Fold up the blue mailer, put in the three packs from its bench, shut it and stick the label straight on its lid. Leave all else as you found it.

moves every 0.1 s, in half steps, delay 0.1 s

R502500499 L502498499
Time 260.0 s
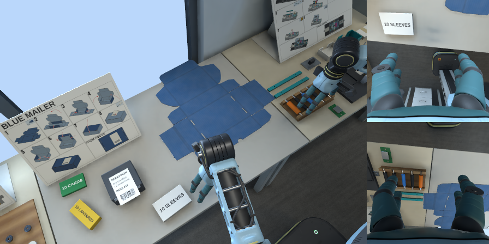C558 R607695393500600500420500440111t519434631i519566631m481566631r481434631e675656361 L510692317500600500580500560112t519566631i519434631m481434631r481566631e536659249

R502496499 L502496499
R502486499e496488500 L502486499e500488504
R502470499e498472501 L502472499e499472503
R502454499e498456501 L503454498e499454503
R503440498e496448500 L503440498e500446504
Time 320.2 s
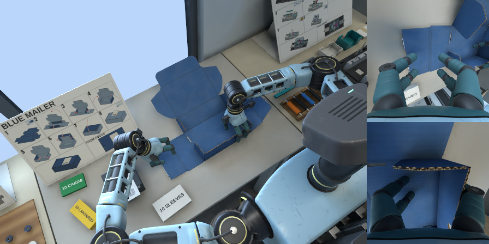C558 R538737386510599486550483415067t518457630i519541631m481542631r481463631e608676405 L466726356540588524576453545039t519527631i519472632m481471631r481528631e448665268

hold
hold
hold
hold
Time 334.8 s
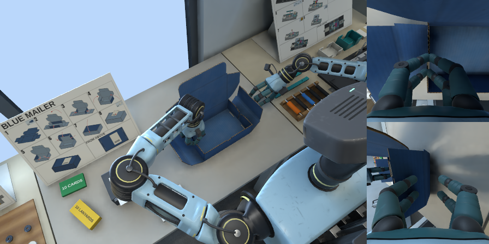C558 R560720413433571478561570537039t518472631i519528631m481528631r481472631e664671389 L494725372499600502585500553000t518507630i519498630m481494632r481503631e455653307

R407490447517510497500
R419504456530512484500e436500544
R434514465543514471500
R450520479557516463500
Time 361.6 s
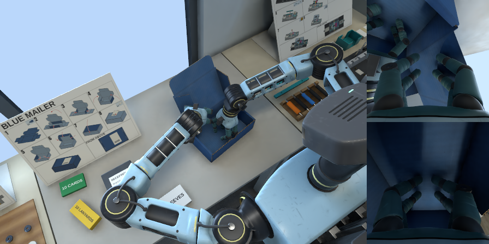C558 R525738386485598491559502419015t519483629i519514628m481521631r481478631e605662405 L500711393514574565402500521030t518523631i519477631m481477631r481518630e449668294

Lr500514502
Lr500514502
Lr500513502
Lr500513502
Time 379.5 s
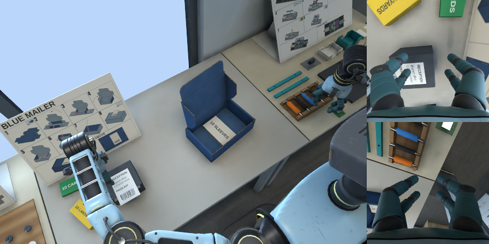C558 R617703392499600500578501438034t519475631i519525631m481525631r481475631e686666362 L413716335500600500458500591074t518545631i519454631m481455631r481545631e456663271

B508513500
B517526500
B525538501
B530546501
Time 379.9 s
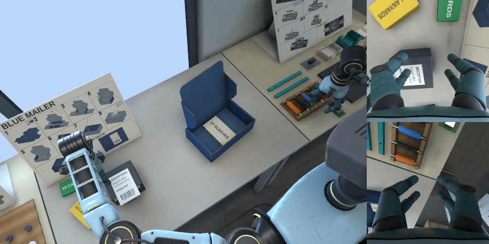C558 R613703393498600500578502438034t519475631i519525631m481525631r481475631e680666362 L409715335499600500458499591074t518545631i519454631m481455631r481545631e450663271

B531548501
B528544500
B522535500
B514522500
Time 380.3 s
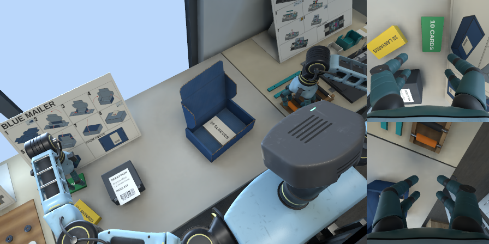C558 R587703394499600500578501438034t519475631i519525631m481525631r481475631e657666363 L384717335500600500458500591074t518545631i519454631m481455631r481545631e428663272

hold
hold
hold
hold
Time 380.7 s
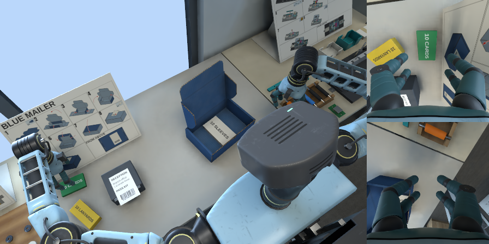C558 R582703394499600501578501438034t519475631i519525631m481525631r481475631e651666363 L378716335500600500458500591074t518545631i519454631m481455631r481545631e421663271

hold
hold
hold
hold
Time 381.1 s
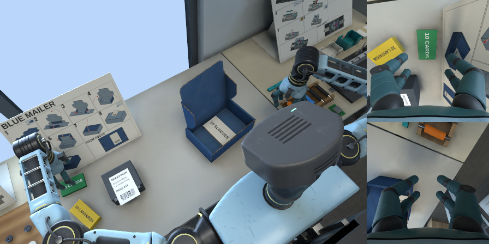C558 R582703394499600500578501438034t519475631i519525631m481525631r481475631e650666364 L378717335500600500458500591074t518545631i519454631m481455631r481545631e422663272

hold
hold
hold
L502518496
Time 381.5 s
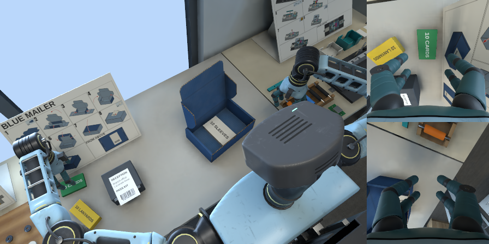C558 R582703394499600500578501438034t519475631i519525631m481525631r481475631e650666363 L378716335500600500458500591074t518545631i519454631m481455631r481545631e421663272

L506536494
L506556491
L506566491
L505572492
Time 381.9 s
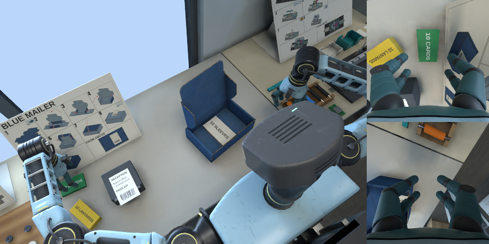C558 R582703394499600500578501438034t519475631i519525631m481525631r481475631e650666364 L379722335500600500458500591074t518545631i519454631m481455631r481545631e421665271

L504572495
L502564496
L503554498
L502542499
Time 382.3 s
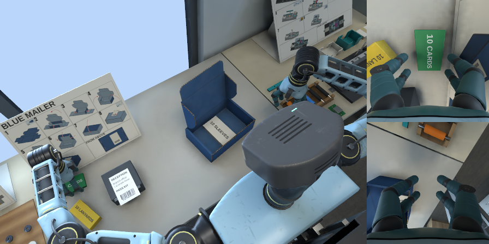C558 R582703394499600500578501438034t519475631i519525631m481525631r481475631e650666363 L379734334500600500458500591074t518545631i519454631m481455631r481545631e422669271

L502532499
hold
L502508499
hold
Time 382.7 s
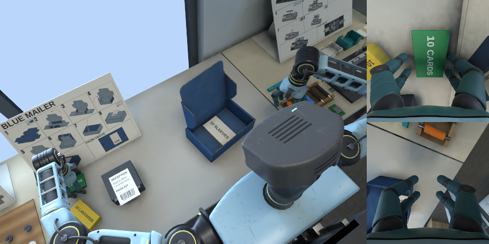C558 R582703394499600500578501438034t519475631i519525631m481525631r481475631e650666363 L379739334500600500458500591074t518545631i519454631m481455631r481545631e422671272

hold
Lt500494500i500505500m500505500r500495500
hold
Lt500494500i500505500r500495500
Lt500495500i500505500m500505500r500495500
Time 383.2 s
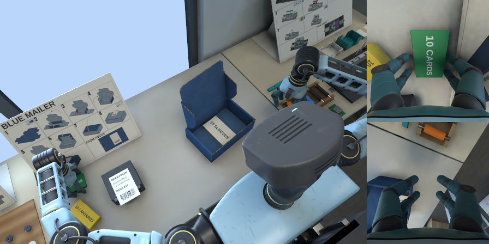C558 R582703394499600500578501438034t519475631i519525631m481525631r481475631e650666364 L379739334500600500458500591066t518540631i519458631m481458631r481541631e422671272

Lt500495500i500505500m500505500r500495500
Lt500495500i500505500m500505500r500495500
Lt500495500i500505500m500505500r500495500
Lt500501500i500501500m500505500r500495500
Lt500501500m500501500r500495500
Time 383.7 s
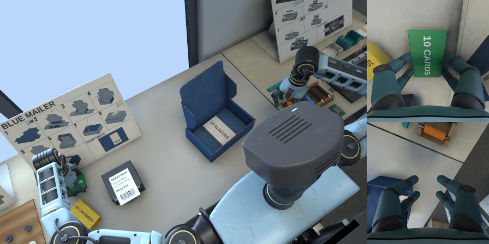C558 R582703394499600500578501438034t519475631i519525631m481525631r481475631e650666364 L380739334500600500458500591057t518535631i519462631m481462631r481536631e422671272

Lt500496500i500506500m500506500r500495500
Lt500489499i500516498m500515498r500485498
Lt500483497i500525495m500524495r500476495
Li500526495m500525495r500475494
Lt500484497i500525495
L501500497
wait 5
L499462498
L500422500
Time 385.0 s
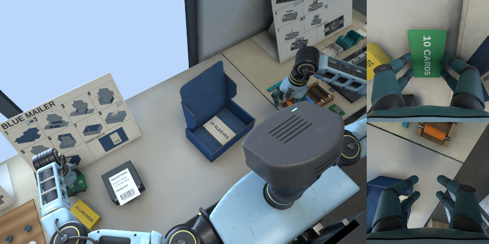C558 R582703394499600500578501438034t519475631i519525631m481525631r481475631e650666364 L379739334500600500458500591054t518534631i519463631m481464631r481534631e422671271

L502382499
L511368498500502500500
L545386501500512500500
L585418504499526498500
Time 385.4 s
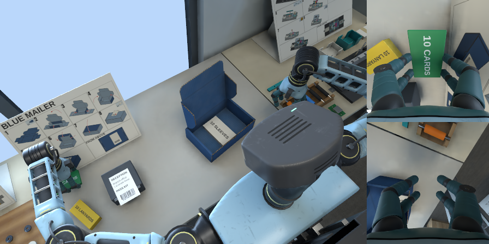C558 R582703394499600500578501438034t519475631i519525631m481525631r481475631e650666363 L379724334500600501458499591054t518534631i519463631m481464631r481534631e421666269

L619456507499536498500
L640480506499544498500
L648492508499546498500e504494472
L652498507499548498500
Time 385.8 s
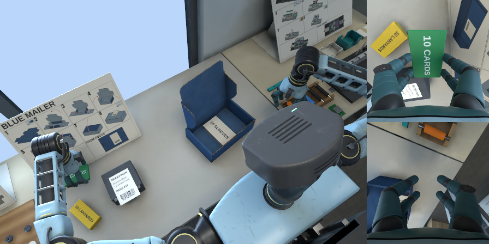C558 R582703394499600500578501438034t519475631i519525631m481525631r481475631e650666364 L395714335499600501474499597054t518534631i519463631m481464631r481534631e422664263

L653498509499548498500
L653500509499548498500
L652500507498548497500
L652500507500548496500
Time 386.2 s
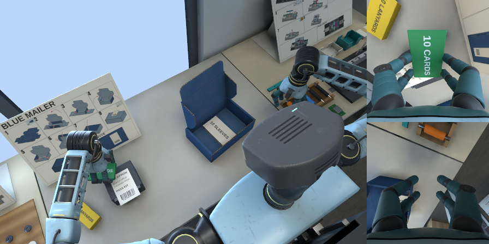C558 R582703394499600500578501438034t519475631i519525631m481525631r481475631e650666364 L420714337498600500500500600054t518534631i519463631m481464631r481534631e422663260

L652500507500548496500
L652500507501548497500e499494552
L652500507499548498500e499488564
L652500507499548498500e503488578
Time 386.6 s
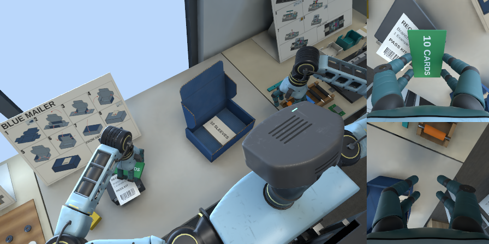C558 R582703394499600500578501438034t519475631i519525631m481525631r481475631e650666364 L441714338499600500524500597054t518534631i519463631m481464631r481534631e421663266

L652500507499548498500e507496592
L651500506499548498500e517494604
L651500506501548497500
L652502507501546497500
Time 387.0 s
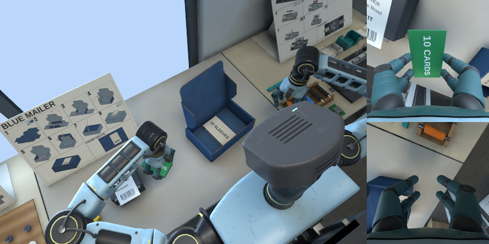C558 R582702394499600500578501438034t519475631i519525631m481525631r481475631e650666364 L469714340499600500552501586054t518534631i519463631m481464631r481534631e423662280

L652500510501546497500
L650498518499542498500
L640498541501530497500
L630496563501518497500
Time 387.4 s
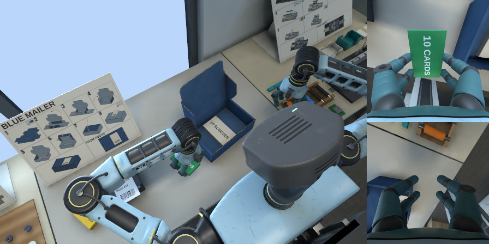C558 R582703394499600500578501438034t519475631i519525631m481525631r481475631e650666364 L493714342499600500572501570054t518534631i519463631m481464631r481534631e430661301

L621496583
L614494594
L597494605
L577492617
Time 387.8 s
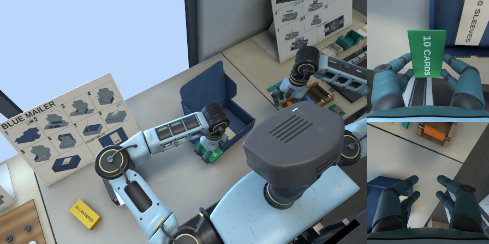C558 R582703394499600500578501438034t519475631i519525631m481525631r481475631e650666364 L513714355499600499577501564054t518534631i519463631m481464631r481534631e446660320

L547492631
L523494634
L509512610
L503528578
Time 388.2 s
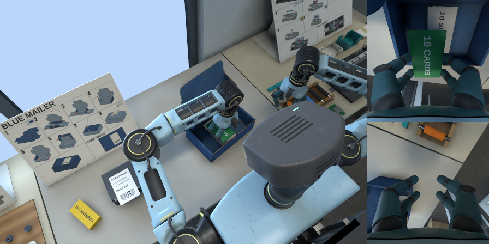C558 R582703394499600500578501438034t519475631i519525631m481525631r481475631e650666364 L523713372499600499577501564054t518534631i519463631m481464631r481534631e462660330

L502530541
hold
hold
hold
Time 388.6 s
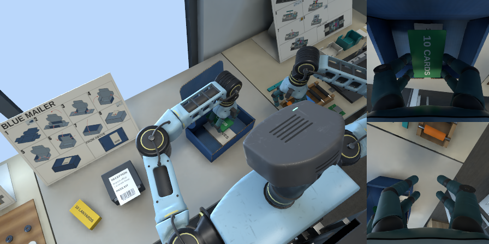C558 R582703394499600500578501438034t519475631i519525631m481525631r481475631e650666364 L524716385500600499577501564054t518534631i519463631m481464631r481534631e468662333

L499500498
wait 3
L498498497
hold
hold
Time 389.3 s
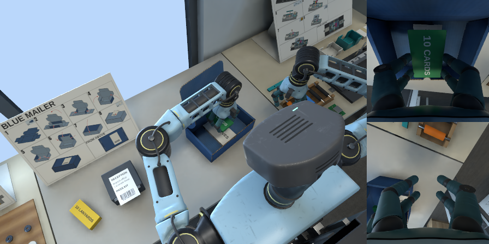C558 R582703394499600500578501438034t519475631i519525631m481525631r481475631e650666364 L524717386500600500577500564054t518534631i519463631m481464631r481534631e468662333

hold
L500518493
L504540491
L504560491
L503568493
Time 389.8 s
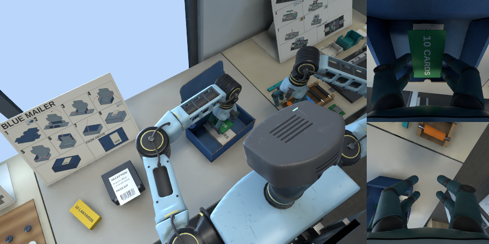C558 R582703394499600500578501438034t519475631i519525631m481525631r481475631e650666364 L524719385500600500577500564054t518534631i519463631m481464631r481534631e468663333

L500566496
L500556496
L498544497
L499532498
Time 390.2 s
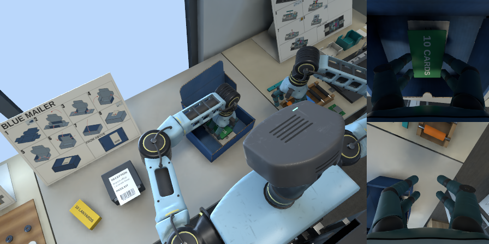C558 R582703394499600500578501438034t519475631i519525631m481525631r481475631e650666364 L524731385500600500577500564054t518534631i519463631m481464631r481534631e468668333

L499520498
hold
hold
hold
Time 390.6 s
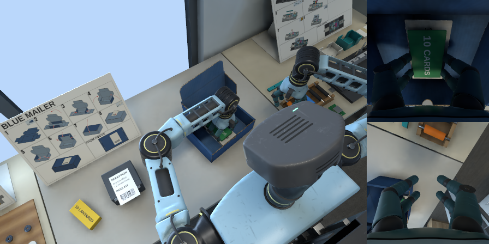C558 R582703394499600500578501438034t519475631i519525631m481525631r481475631e650666364 L524734385500600500577500564054t518534631i519463631m481464631r481534631e468670333

Lt500488498i500519497m500519497r500482497
L499500498t500496499i500507499m500506499r500494499
Lt500501500i500499500m500499500r500501500
L501492497t500503500i500497500m500497500r500503500
L501462497t500505500i500495500m500495500r500505500
L502426492t500515500i500487500m500487500r500515500
L502396473t500513500i500489500m500490500r500513500
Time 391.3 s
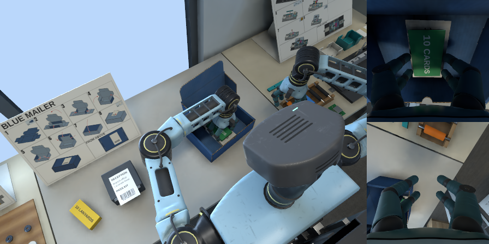C558 R582703394499600500578501438034t519475631i519525631m481525631r481475631e650666364 L524733385500600500577500564061t518537631i519460631m481460631r481537631e468669333

L504390449t500508500i500494500m500494500r500509500
L502416412i500499500m500499500r500503500
L495452381
L470480366
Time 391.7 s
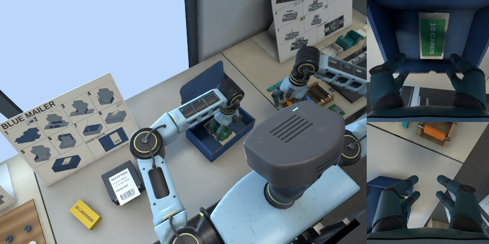C558 R582703394499600500578501438034t519475631i519525631m481525631r481475631e650666364 L525716376500600501577499564082t518549631i519451631m481451631r481549631e464662331

L438494369
L411500378
L396502388
L385502397
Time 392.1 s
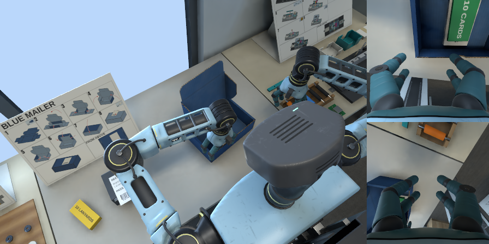C558 R582703394499600500578501438034t519475631i519525631m481525631r481475631e650666364 L517714358500600502577498564082t518549631i519451631m481451631r481549631e449660322

L377502407496498500500
L370502418496494500500
L363504429497492502500e419502353
L360504436497490502500
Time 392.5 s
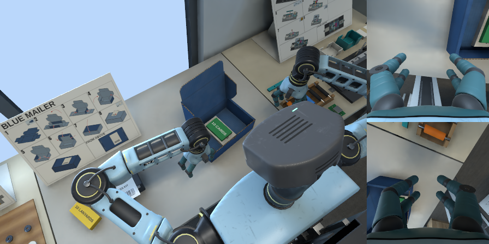C558 R582703394499600500578501438034t519475631i519525631m481525631r481475631e650666364 L495715341501600502576498565082t518549631i519451631m481451631r481549631e431662303

L356502438497490502500
L357502440497490502500
L357502440498490501500
L357504440498490501500
